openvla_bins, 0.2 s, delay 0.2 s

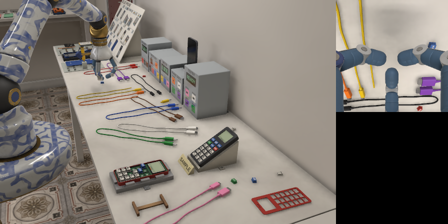R -277 -143 1443, 1 90 44, 16 -43 89, 18, tips 0 -17 133, 15 8 133, -15 8 133. Base. Camera 567, 0 -89 -45

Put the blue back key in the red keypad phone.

125 126 140 128 128 128 31 128 128 128 128 128 128 128 128 128 128 128 128
